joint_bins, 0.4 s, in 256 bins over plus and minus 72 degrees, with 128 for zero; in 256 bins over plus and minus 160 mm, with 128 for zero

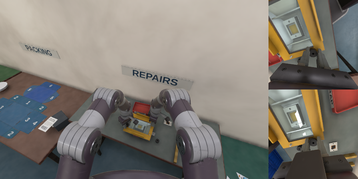R joints -8 46 33 70 -1 30 -58, 501 -126 1050, 0 0 -100, 92 -40 0, 27. L joints -16 45 33 74 1 27 56, 479 70 1051, 1 -1 -100, -66 75 -1, 26. Torso joints 962. Base. Camera 25 2 1842, 72 2 -69, 3 -100 0

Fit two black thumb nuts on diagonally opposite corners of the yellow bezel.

128 128 128 128 128 128 213 0 128 128 128 128 129 128 42 44 128 128 128 128
